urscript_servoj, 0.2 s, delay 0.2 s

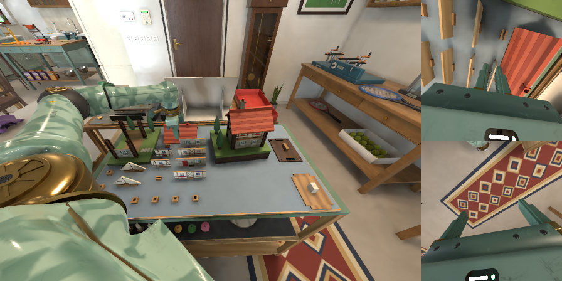R joints 50 133 -50 131 -90 84 -128, 230 -488 244, 1 -1 -100, 95 33 0, 110. L joints 92 79 -93 92 117 -96 -4, 439 510 105, 0 0 -100, 72 69 0, 16. Torso joints 315. Base. Head 39 42. Camera 139 54 538, 58 47 -67, 63 -77 0
servoj([0.8800, 2.3275, -0.8800, 2.2863, -1.5750, 1.4693, -2.2422]) # right
rq_move(0) # right
servoj([1.5987, 1.3846, -1.6299, 1.6070, 2.0477, -1.6793, -0.0706]) # left
rq_move(218) # left
set_torso([0.315])
set_base([0.000, 0.000, 0.0000])
set_head([0.6863, 0.7321])

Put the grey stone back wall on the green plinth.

servoj([0.8790, 2.3269, -0.8802, 2.2856, -1.5755, 1.4693, -2.2424]) # right
servoj([1.6115, 1.3796, -1.6226, 1.6060, 2.0619, -1.7057, -0.0560]) # left
rq_move(209) # left
set_base([0.000, 0.000, 0.0005])
